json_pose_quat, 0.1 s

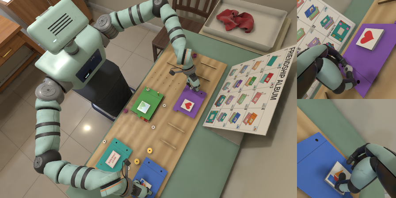R 719 -344 838, 0 0 -100, 100 1 0, 14, tips 14 21 91, 14 58 91, 6 36 62. L 691 200 829, 1 0 -100, -95 31 -1, 5, tips 15 -27 90, 15 -52 91, 5 -37 54. Base. Camera 739 -164 1551, -29 24 -93, 84 53 -13
{"right": {"position": [0.719, -0.344, 0.838], "rotation": [0.001, -0.705, -0.709, -0.002], "gripper": 0.014, "thumb": [0.014, 0.021, 0.091], "index": [0.014, 0.058, 0.091], "middle": [0.006, 0.036, 0.062]}, "left": {"position": [0.691, 0.200, 0.829], "rotation": [0.005, -0.588, 0.809, -0.001], "gripper": 0.005, "thumb": [0.015, -0.027, 0.090], "index": [0.015, -0.052, 0.091], "middle": [0.005, -0.037, 0.054]}, "base": [0.000, 0.000, 0.000]}

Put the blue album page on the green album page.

{"right": {"position": [0.720, -0.344, 0.838], "index": [0.014, 0.059, 0.091]}, "left": {"position": [0.649, 0.167, 0.840], "rotation": [-0.001, -0.586, 0.810, 0.001], "gripper": 0.000, "thumb": [0.015, -0.032, 0.088], "index": [0.016, -0.046, 0.089], "middle": [0.005, -0.038, 0.052]}}
